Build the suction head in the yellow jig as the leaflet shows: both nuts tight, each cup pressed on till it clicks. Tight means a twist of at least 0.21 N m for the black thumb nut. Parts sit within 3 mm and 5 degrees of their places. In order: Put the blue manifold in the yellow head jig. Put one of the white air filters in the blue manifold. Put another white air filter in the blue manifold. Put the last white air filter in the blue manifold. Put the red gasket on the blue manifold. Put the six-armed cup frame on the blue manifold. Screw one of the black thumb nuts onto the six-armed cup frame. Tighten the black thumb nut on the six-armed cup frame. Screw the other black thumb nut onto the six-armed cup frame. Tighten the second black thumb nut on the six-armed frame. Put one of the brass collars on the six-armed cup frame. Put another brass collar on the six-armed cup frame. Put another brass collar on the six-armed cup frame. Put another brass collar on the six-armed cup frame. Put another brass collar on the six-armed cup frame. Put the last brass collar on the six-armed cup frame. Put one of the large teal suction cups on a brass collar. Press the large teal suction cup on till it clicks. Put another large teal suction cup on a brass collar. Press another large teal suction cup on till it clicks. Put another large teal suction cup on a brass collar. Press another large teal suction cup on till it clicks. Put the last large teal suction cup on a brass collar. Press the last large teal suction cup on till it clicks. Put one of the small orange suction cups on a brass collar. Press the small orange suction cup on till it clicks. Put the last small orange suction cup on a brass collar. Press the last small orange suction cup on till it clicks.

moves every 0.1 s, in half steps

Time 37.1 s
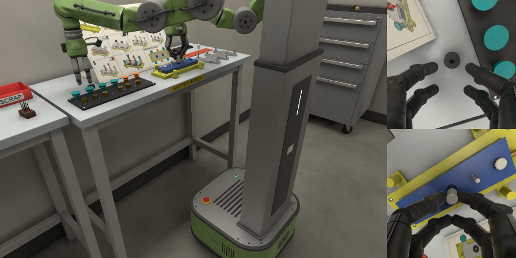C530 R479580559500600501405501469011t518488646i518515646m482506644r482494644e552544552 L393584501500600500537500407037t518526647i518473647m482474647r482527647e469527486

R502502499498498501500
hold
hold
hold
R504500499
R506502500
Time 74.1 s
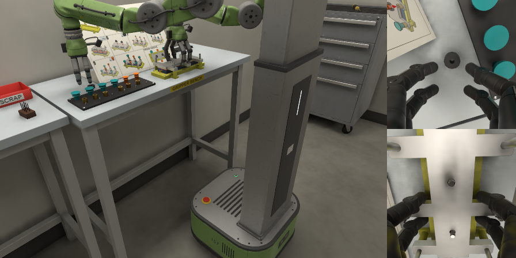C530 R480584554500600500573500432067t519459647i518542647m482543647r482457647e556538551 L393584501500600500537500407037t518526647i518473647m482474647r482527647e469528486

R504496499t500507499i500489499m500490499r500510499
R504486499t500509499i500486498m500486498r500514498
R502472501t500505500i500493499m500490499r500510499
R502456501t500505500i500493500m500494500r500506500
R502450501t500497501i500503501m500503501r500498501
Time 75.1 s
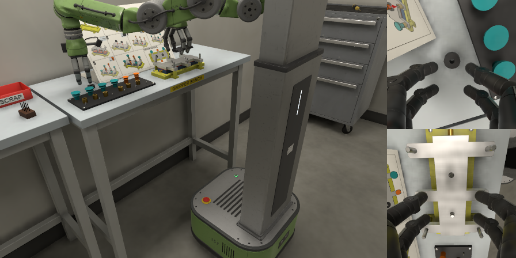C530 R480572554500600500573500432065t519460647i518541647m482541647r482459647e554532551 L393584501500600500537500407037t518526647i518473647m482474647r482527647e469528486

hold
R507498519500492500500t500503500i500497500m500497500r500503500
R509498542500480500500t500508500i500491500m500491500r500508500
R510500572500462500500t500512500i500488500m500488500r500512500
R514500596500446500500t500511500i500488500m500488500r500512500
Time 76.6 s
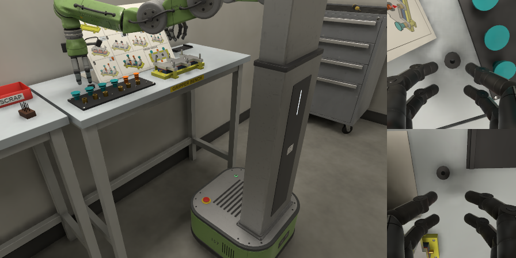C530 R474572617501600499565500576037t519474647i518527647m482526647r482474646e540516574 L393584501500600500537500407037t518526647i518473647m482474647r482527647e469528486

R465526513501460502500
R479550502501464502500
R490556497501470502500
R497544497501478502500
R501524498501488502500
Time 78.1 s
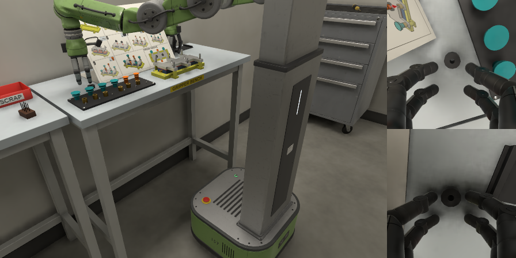C530 R470592618500600499548500588037t519474647i518527647m482526647r482474646e535522577 L393584501500600500537500407037t518526647i518473647m482474647r482527647e469528486

hold
R502498501
hold
Rt500503500i500497500m500497500r500502500
Rt500509500i500491500m500491500r500508500
Rt500513500i500488500m500488500r500512500
Ri500489500m500489500r500512500
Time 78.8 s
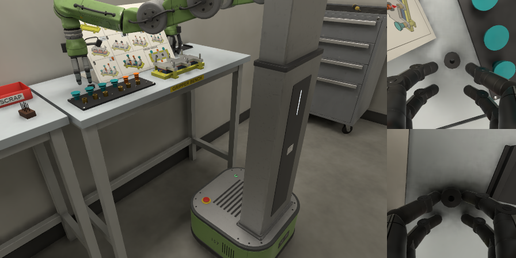C530 R470592618500600500547500588024t519481647i518521647m482520647r482480647e535522577 L393584501500600500537500407037t518526647i518473647m482474647r482527647e469528486

Rt500504498i500493498m500494498r500505498
Rt500509495i500484493m500488494r500511495
Rt500516492i500475488m500482490r500517491
Rr500516492
Rt499519492i500475489m500488494r500512494
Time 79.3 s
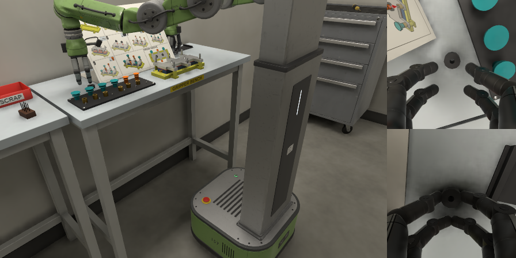C530 R470592618500600500547500588020t519482646i518518646m482505641r482494642e535522577 L393584501500600500537500407037t518526647i518473647m482474647r482527647e469528486

Rm500489495r500511495
hold
Rt500519492
R502496499
R502478499
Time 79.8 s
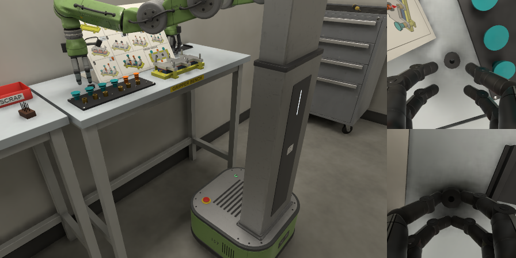C530 R470592618500600500547500588020t518482646i518518646m482505641r482494642e535522577 L393584501500600500537500407037t518526647i518473647m482474647r482527647e469528486

R504456499
R514432496e510470495 Le498502501
R526420489500498500500
R543430479
R558450471
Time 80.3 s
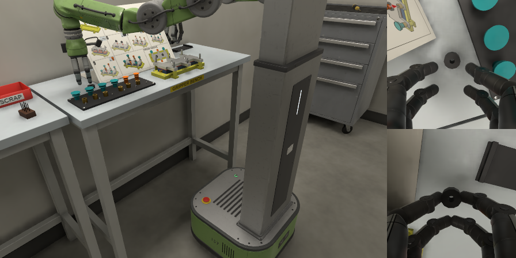C530 R474576615499600500547500588020t518482646i518518646m482505641r482494642e540517574 L393584501500600500537500407037t518526647i518473647m482474647r482527647e469529486

R571472462499498498500
R578488454e564524458
R572498438499498498500e563542454 Le499494502
R558500423499498498500e557548454 Le499488502
R538500405499496498500
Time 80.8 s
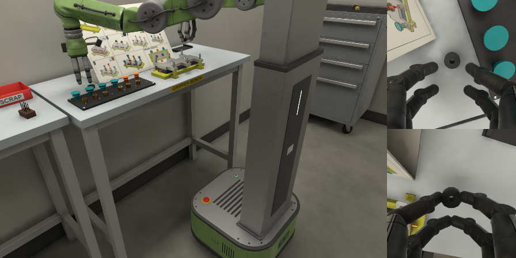C530 R491571602499600501545500589020t518482646i518518646m482505641r482494642e557524562 L393583501500600500537500407037t518526647i518473647m482474647r482527647e469527486

R524504388
R507500375499496498500
R496502370
R490506376498498499500
R490510391
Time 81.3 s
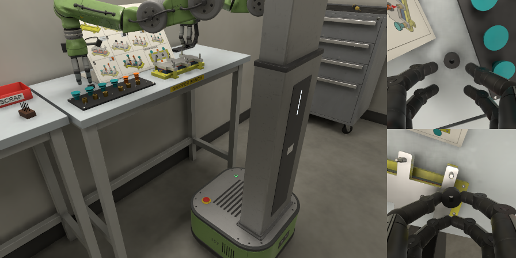C530 R493572571500600501543499590020t518482646i518518646m482505641r482494642e566527553 L393584501500600500537500407037t518526647i518473647m482474647r482527647e469527486

R493520423496498499500
R498528456i499475489
R501522482i499475489
Ri499475489
R502500499i498475489
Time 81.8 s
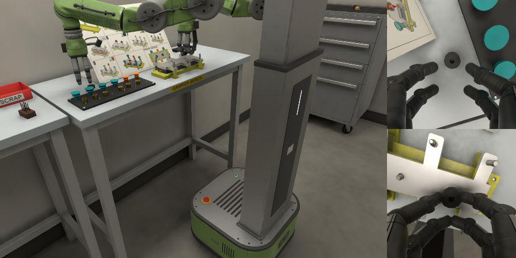C530 R491577560500600500542500591020t518482646i518518646m482505641r482494642e566530551 L393584501500600500537500407037t518526647i518473647m482474647r482527647e469527486

Ri498475489
Ri498475489
R502502499i498475489
R502504501i498475489
R502506501i498475489
R502510501i498475489
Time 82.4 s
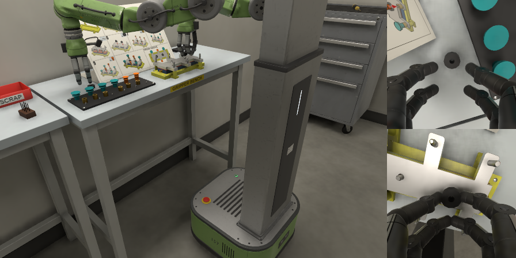C530 R491578560500600499542500591020t518482646i518518646m482505641r482494642e566531551 L393584501500600500537500407037t518526647i518473647m482474647r482527647e469527486

R502510499i498475489
R502508499i498475489
R502504501i498475489
Ri498475489
Ri498475489
Ri498475489
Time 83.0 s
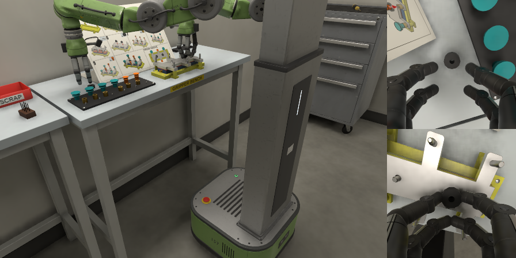C530 R491579560500600500542500591020t518482646i518518646m482505641r482494642e567532551 L393584501500600500537500407037t518526647i518473647m482474647r482527647e469527486

R502500499500504500500i498475489
R503498497500522500500i498475489
R500498494500546500500i497474489
R496498493502576501500i497475489
R493498490502600501500i497475489
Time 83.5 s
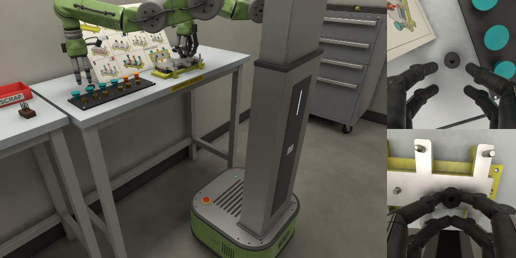C530 R491579558500600500568500573020t518482646i518518646m482505641r482494642e566533551 L393584501500600500537500407037t518526647i518473647m482474647r482527647e469527486

R488498490500610500500t501519492i497475489
R487498494499614502500i497475489
R486498498499614502500i497474489
R485498502500612500500i497475489
R486498504500612500500i497474489
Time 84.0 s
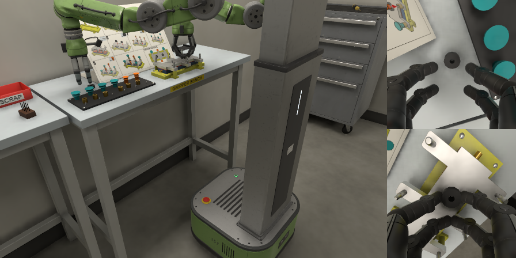C530 R487579557500600500600500491020t519482646i518518647m482505641r482494642e561538551 L393584501500600500537500407037t518526647i518473647m482474647r482527647e469527486

R487498509500612500500i497474488e482504503
R488498511500614500500i497474488e486496504
R492498514500612500500i497474488e484500504 Le498496499
R494498515502612501500i497474488e488502505
R497498516502614501500i497474488e491500504
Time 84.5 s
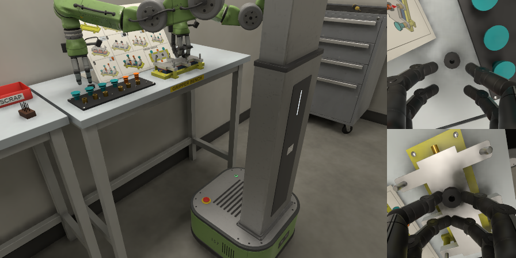C530 R483579560500600500535500406020t519483646i518519647m482505641r482494642e557539552 L393584501500600500537500407037t518526647i518473647m482474647r482527647e469527486

R501498517500614500500i497474488e494502505 Le498498501
R503498518500612500500i497474488e496502505
R508498517500612500500i497474488e501498504
R510498515500612500500i497474488e505498504
R513498512500612500500i497474488e508500502
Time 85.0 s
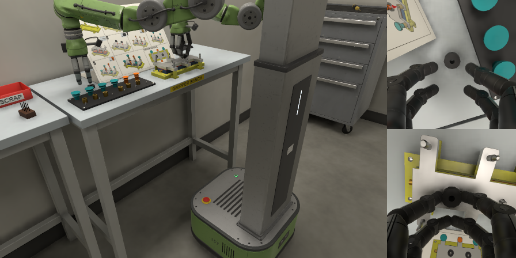C530 R484580564500600500439500421020t519483646i518519647m482505641r482494642e557539553 L393584501500600500537500407037t518526647i518473647m482474647r482527647e469526486

R516498511500614500500i497474488e510500501
R519498507500614500500i497474488e515496500 Le498510501
R519498506500612500500i498474488e517496499
R518500501500612500500i498474488e517500499
R520498497500610500500i498474488e515500498
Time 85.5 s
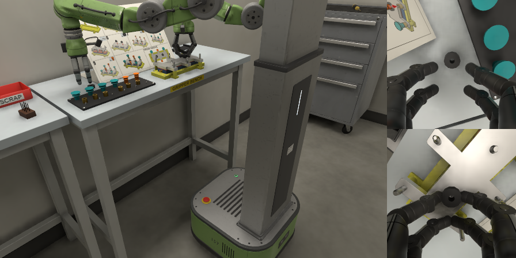C530 R488580566500600500401500511020t519482646i518518646m482505641r482494642e561539553 L393584501500600500537500407037t518526647i518473647m482474647r482527647e469528486

R516498496500590500500i498475489
R511498497500566500500i498474488
R507498498500536500500i498474489
Ri498474489
R502498501500502500500i498474489
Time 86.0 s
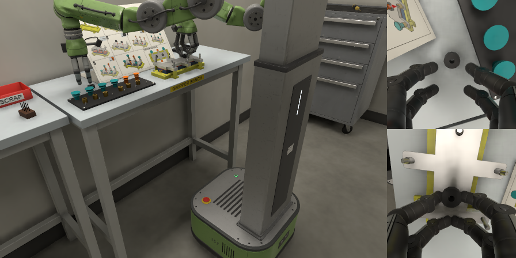C530 R490580565500600500418500558020t519482646i518518646m482505641r482494642e562541553 L393584501500600500537500407037t518526647i518473647m482474647r482527647e469528486

Ri498474488
Rt500514494i498480492m500492496r500508496
R502498501500496500500t500505499i499493498m500497499r500503499
R501498502500488500500t500499500i500501500m500501500r500499500
R497500503500468500500t500499500m500501500r500499500
R494500505500446500500t500499500i500502500m500502500r500498500
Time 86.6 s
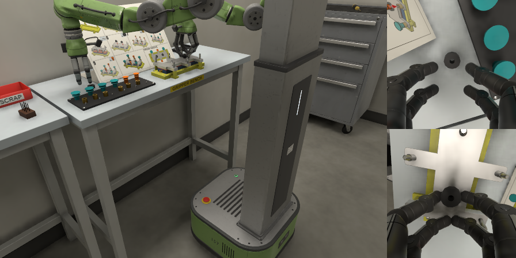C530 R490580566500600500413500548024t519480647i518520647m482506642r482492642e562540553 L393584501500600500537500407037t518526647i518473647m482474647r482527647e469528486

R491500504500420500500t500499500i500502500m500502500r500498500
R489500503500400500500t500495499i500506500m500508501r500492501
R485498500499390502500t499494499m500513503r500489503
R485498496499386502500i500503499m500513503r500488503
R488498492500386500500t499500500m500510503r500491503
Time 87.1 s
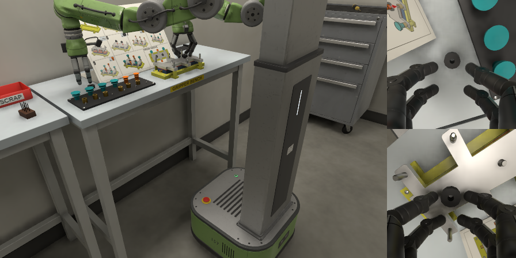C530 R486580566500600500407500463035t519474646i518525647m482517644r482482645e559536553 L393584501500600500537500407037t518526647i518473647m482474647r482527647e469528486

R491498489500388500500i500499500m500506502e492476498 Le498502499
R491498487500388500500r500497501e496476499 Le498504499
R494500486499388502500m500502501
R497500482499388502500
R501498482500388500500r500499500
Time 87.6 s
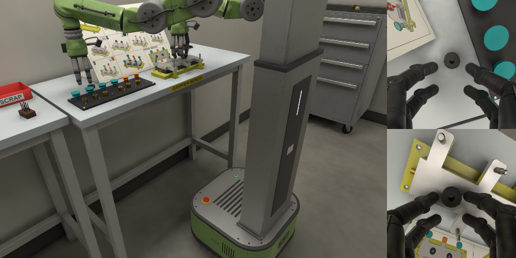C530 R483580562500600500482500402033t518476646i518524647m482524646r482476646e558531552 L393584501500600500537500407037t518526647i518473647m482474647r482527647e469528486

R503498482500388500500m500501500
R509500484500388500500
R511500484500388500500
R514498487500388500500e511500497
R515498490500388500500e513504498
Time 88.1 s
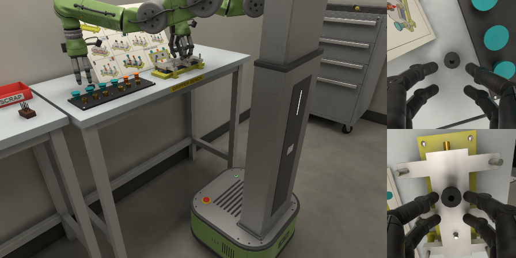C530 R484580558500600500574500433033t518476646i518524647m482524646r482476646e561528551 L393584501500600500537500407037t518526647i518473647m482474647r482527647e469528486

R519500493500388500500e515506498
R518498495500388500500e515504498
R521500498498388499500e517504499
R520498502498386499500e515502500
R519500506500386500500e515502500
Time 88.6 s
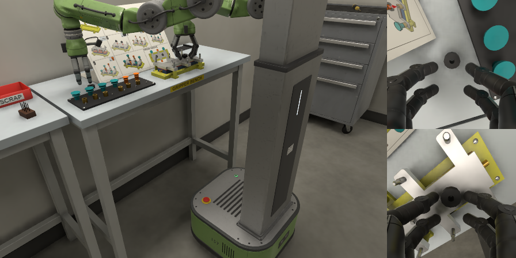C530 R489579557500600500596500528033t518476646i518524647m482524646r482476646e565529551 L393584501500600500537500407037t518526647i518473647m482474647r482527647e469528486

R518500509500388500500e513502499
R515498513500392500500e510502501
R511498512500410500500e506500502
R508500509500434500500e504500501
R505500504500464500500e500502500
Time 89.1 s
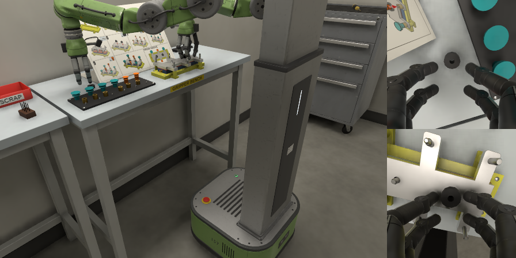C530 R492580560500600500541500591033t518476646i518524647m482524646r482476646e567529551 L393584501500600500537500407037t518526647i518473647m482474647r482527647e469528486

R504500501500486500500
R502498501
hold
R502498501500504500500t500502500i500497500m500497500r500502500
R502498499500512500500t500508500i500492500m500492500r500508500
